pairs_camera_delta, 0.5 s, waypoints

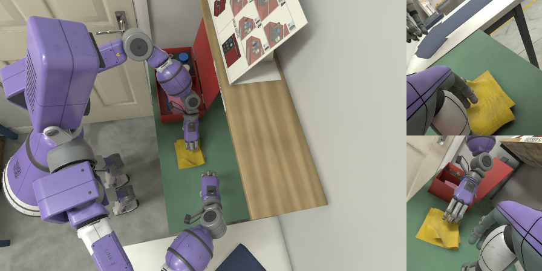R 5 191 961, -10 12 99, 6 -99 13, 29, tips 15 25 125, 21 69 126, 4 69 125, -13 70 121. L -72 24 1137, -10 38 92, -15 -92 36, 53, tips 15 -13 124, 21 -80 125, 4 -81 125, -13 -81 122. Base. Camera 1113, 11 -35 -93

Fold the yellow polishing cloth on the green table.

R: position x=+0 y=+0 z=+0 grip=+1 thumb thumb_x=+0 thumb_y=+0 thumb_z=+0 index index_x=+0 index_y=+1 index_z=+0 middle middle_x=+0 middle_y=+1 middle_z=+0 | L: position x=-2 y=+9 z=+24 rotation rx=+0.0 ry=+0.1 rz=-0.1 grip=+1 thumb thumb_x=+0 thumb_y=+0 thumb_z=+0 index index_x=+0 index_y=+0 index_z=+0 middle middle_x=+0 middle_y=+0 middle_z=+0 ring ring_x=+0 ring_y=+0 ring_z=+0 | base forward=+0 left=+0 turn_left=+0.0
